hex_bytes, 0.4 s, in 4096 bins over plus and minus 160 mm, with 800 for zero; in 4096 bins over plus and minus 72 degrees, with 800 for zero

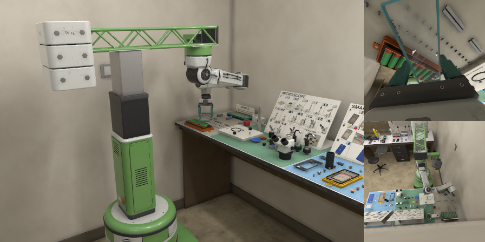R 156 602 2212, -3 98 -20, 98 0 -17, 77. Base. Camera 671, -1 28 96, 100 3 0

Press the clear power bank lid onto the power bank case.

5AE6338857327FB4523F7800800800
